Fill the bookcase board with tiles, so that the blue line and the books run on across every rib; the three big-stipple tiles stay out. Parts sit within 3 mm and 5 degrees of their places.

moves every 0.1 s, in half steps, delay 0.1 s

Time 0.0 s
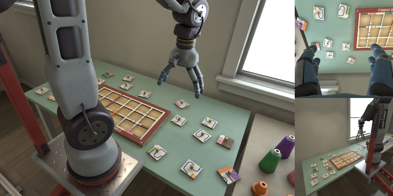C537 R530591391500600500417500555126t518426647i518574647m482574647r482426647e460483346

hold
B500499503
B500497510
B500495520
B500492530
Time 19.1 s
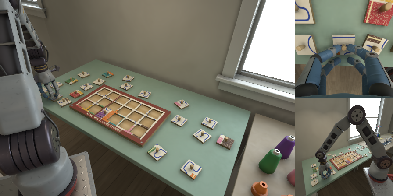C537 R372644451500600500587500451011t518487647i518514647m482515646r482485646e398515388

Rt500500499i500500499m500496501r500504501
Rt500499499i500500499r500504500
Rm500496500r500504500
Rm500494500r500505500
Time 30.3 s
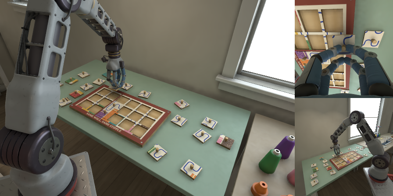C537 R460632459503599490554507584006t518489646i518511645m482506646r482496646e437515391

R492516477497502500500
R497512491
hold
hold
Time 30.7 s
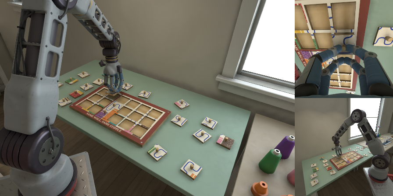C537 R458635453503599488556508583006t518489646i518511645m482506646r482496646e436514389

hold
R500514500
R499524499
R499526499
R500516500
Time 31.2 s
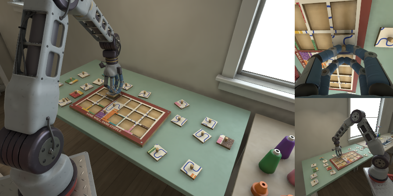C537 R458637453502599488556509583006t518489646i518511645m482506646r482496646e437515390

R500510503
R498506504503500500500
R499508501508500500500
R502510496515500502500
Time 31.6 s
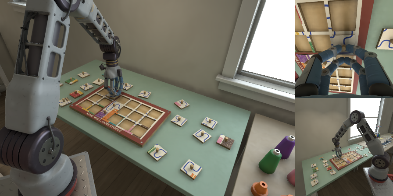C537 R458640453502599488556508583006t518489646i518511645m482506646r482496646e437516391

R502512493517500503500
R502510493514500503500
R500506497510500502500
hold
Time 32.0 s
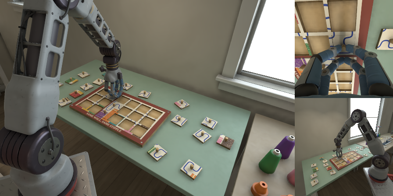C537 R458642452501600499556501583006t518489646i518511645m482506646r482496646e438514388

R500502500500500500500
hold
hold
Rt500510496i500487495m500485493r500515492
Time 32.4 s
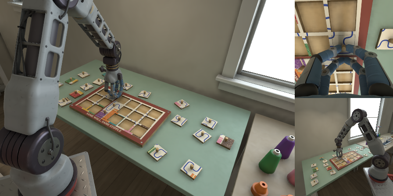C537 R458642452500600500556500583007t518489646i518512646m482506646r482495647e438513387

R500500500t500503499i500496499m500495498r500505498
Rt500499500i500501500m500501500r500499500
hold
Rt500499500
R500500500t500499500i500501500m500500499r500499500
R500498500t500497500i500503500m500502500r500498500
R500494500t500492500i500508500m500508500r500492500
R500484500i500508500m500511500r500488499
R501476501m500510500
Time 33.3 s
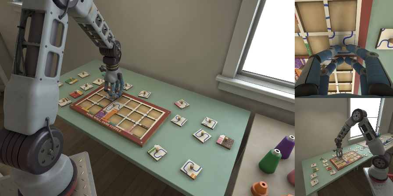C537 R458642452500600500556500583016t518484646i518516646m482510646r482491647e438513387

R505474509t500499500i500502501r500492500
R511480520t500501500i500499500
R521488540500502500500i500499500
R535492561500504500500i500499500
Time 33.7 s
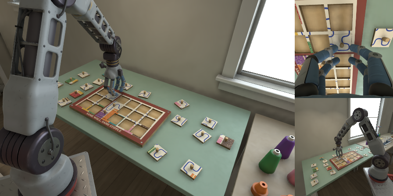C537 R459637454500600500556500583026t518479646i518521646m482519646r482481646e437512386

R547496580500504500500
R550500590500504500500
R547504582
R536506565500502500500
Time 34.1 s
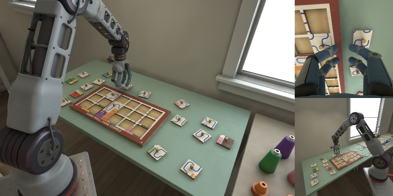C537 R468636469500600500558500582024t518480646i518520646m482520646r482480647e442520395

R524510541
R513516523
R505510509
hold
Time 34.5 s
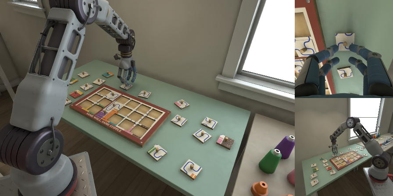C537 R473638479500600499559500581024t518480646i518520646m482520646r482480647e446527402

hold
hold
R500514500500502500500t500501500i500499500m500499500r500502500
R500526500t500504500i500496500m500495500r500505500
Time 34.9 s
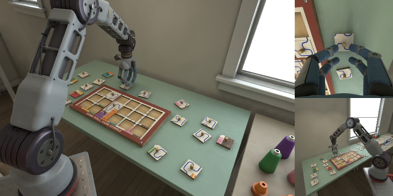C537 R473638479500600500559500581024t518480646i518520646m482520646r482480647e446527403

R500530500
R500520500t500504500i500496500m500495500r500505500
R500512500t500504500i500496500m500495500r500505500
Rt500504500i500496500m500495500r500505500
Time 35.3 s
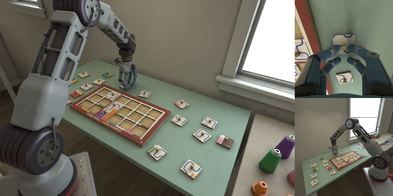C537 R473644479500600500559500581016t518485646i518516646m482515646r482485647e446529405

Rt500504500i500496500m500495500r500505500
Rt500504500i500496500m500495500r500505500
Rt500499500i500501500m500495500r500505500
Ri500501500m500495500r500505500
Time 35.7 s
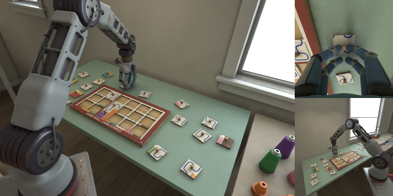C537 R473644479500600500559500581009t518488647i518514647m482509647r482491647e446529405

Rt500501500i500498500m500499500r500501500
Rt500507498i500490497m500493496r500507496
Rt500512495i500483493m500486492r500514492
Rt500514494i500480491m500482490r500519490
Rr500517491
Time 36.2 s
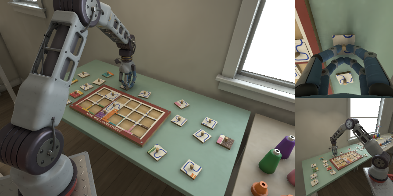C537 R473644479500600500559500581007t518489646i518512647m482506646r482494646e446529405

Rr500517491
R500498500
R500486500
R500470500
R496456498500494500500
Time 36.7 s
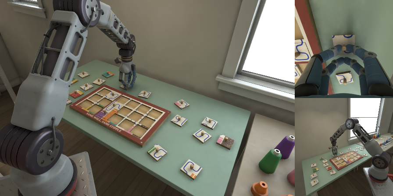C537 R473643479500600500559500581006t518490646i518512646m482505645r482495645e446529404

R492452497500484500500
R483458494500468500500
R474472489497454500500
R464486485494440497500
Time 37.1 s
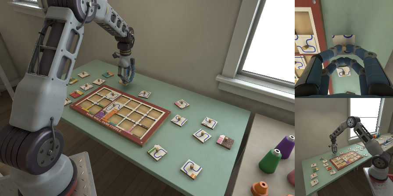C537 R472634478500600500550500587006t518490646i518512646m482505645r482495645e444525401

R457496483494428497500
R451500483494420497500
R445498482494416497500
R444500481495414494500
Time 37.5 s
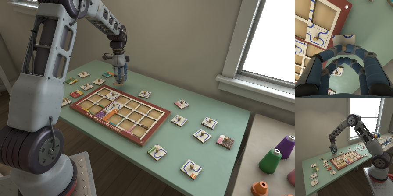C537 R463632475503600497503503600006t518490646i518512646m482505645r482495645e439521398

R443498479497416494500
R443500479497418494500
R443498479497424494500
R451504483499436496500
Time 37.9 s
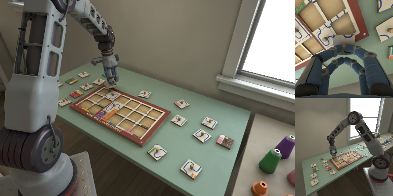C537 R452632471509600498446506584006t518490646i518512646m482505645r482495645e432517394

R462506486500450497500
R478514491500468497500
R487516495500482500500
R496512498
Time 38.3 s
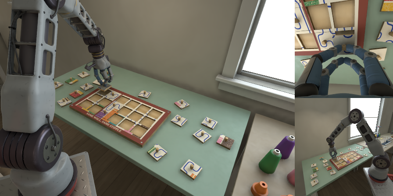C537 R444633468512599502420509559006t518490646i518512646m482505645r482495645e427514391

R499504499500498500500
hold
hold
R499512501
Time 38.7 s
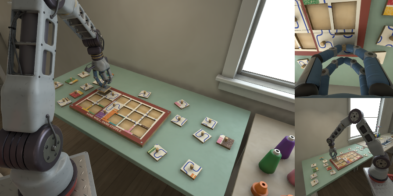C537 R443635467512599502418509556006t518490646i518512646m482505645r482495645e427515392

R497522500
R499524499
R500516500
R497510500
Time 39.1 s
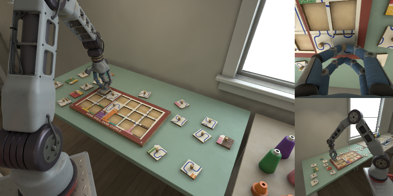C537 R443638467512599503418509556006t518490646i518512646m482505645r482495645e427516393

R497506500
R500508500500500508500
R504512502498502515500
R507512502497502517500
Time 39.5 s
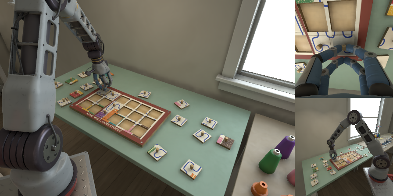C537 R442640467511599502418507556006t518489646i518512646m482505645r482495645e427516394

R507510502497500514500
R504506502498500510500
hold
hold
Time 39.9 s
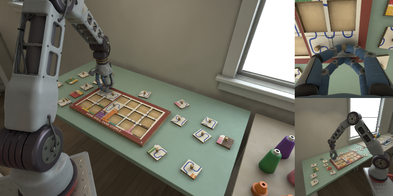C537 R443642468501600500418500557006t518489646i518512646m482505645r482495645e431518396

R500500500t500510496i500485494m500487494r500513494
Rt500503499i500495498m500496498r500505498
Rt500499500i500501500m500501500r500499500
R500500500
Rt500499500r500499500
Ri500501500m500501500
R500498500t500497500i500503500m500503500r500498500
R500492500t500493500i500507500m500509500r500491500
